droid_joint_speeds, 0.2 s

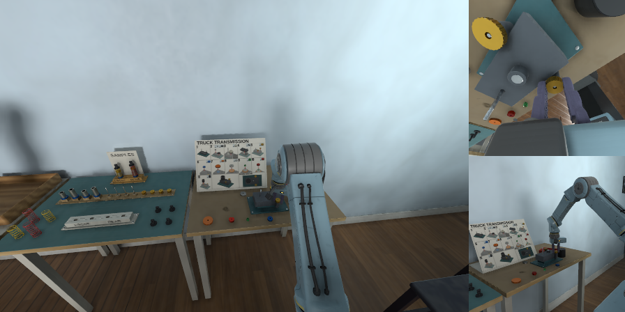R joints 4 43 -10 90 -5 56 0, 620 -101 877, 0 0 -100, -53 -85 0, 23. Torso joints 476. Camera 30 175 1488, 86 -10 -51, -11 -99 0

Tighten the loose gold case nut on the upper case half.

[-0.33, 0.10, -0.58, -0.08, 0.49, 0.13, 1.67, 1.00, 0.000]
